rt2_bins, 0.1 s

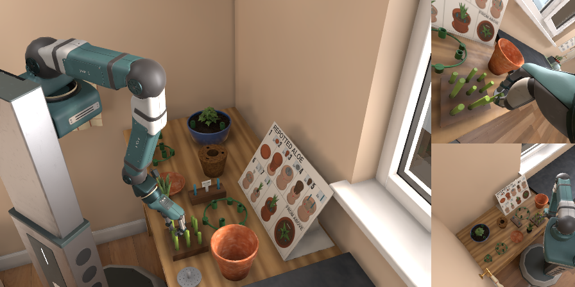R 111 -353 127, 0 0 -100, 11 -99 0, 12, tips 15 33 124, 21 60 126, 4 60 126. Base. Camera -568 -1023 1164, 65 47 -60, 57 -82 -3

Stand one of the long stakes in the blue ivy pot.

0 128 128 128 128 128 128 247 128 129 128 128 127 128 128 126 128 128 128 128
